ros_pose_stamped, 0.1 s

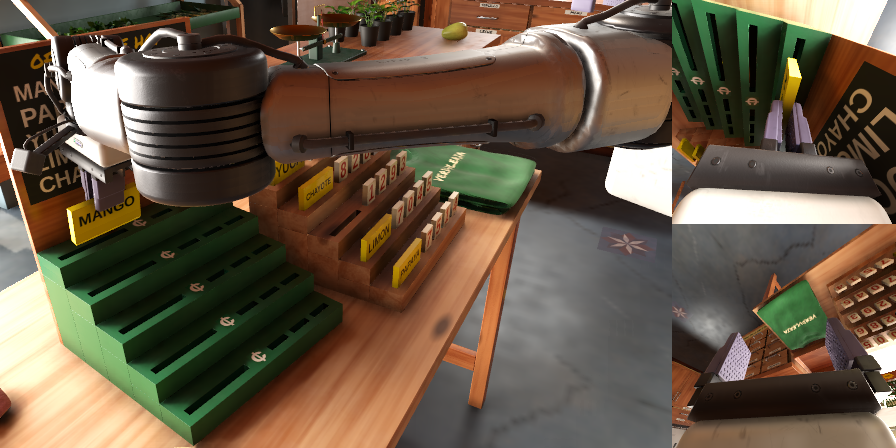R 359 -269 429, 0 0 -100, 0 100 0, 94. L 532 568 236, 16 4 -99, 95 25 17, 9. Camera -179 747 573, 68 -54 -49, -62 -78 1
right_pose: {position: {x: 0.3591, y: -0.2689, z: 0.4285}, orientation: {x: 0.000, y: 1.000, z: 0.000, w: 0.000}}
right_gripper: {position: 0.0940}
left_pose: {position: {x: 0.5319, y: 0.5680, z: 0.2362}, orientation: {x: 0.610, y: 0.788, z: 0.067, w: 0.052}}
left_gripper: {position: 0.0089}

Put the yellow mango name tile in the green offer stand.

right_pose: {position: {x: 0.3590, y: -0.2692, z: 0.4285}, orientation: {x: 0.000, y: 1.000, z: 0.000, w: 0.000}}
left_pose: {position: {x: 0.5368, y: 0.5859, z: 0.2271}, orientation: {x: 0.611, y: 0.787, z: 0.070, w: 0.054}}
left_gripper: {position: 0.0000}
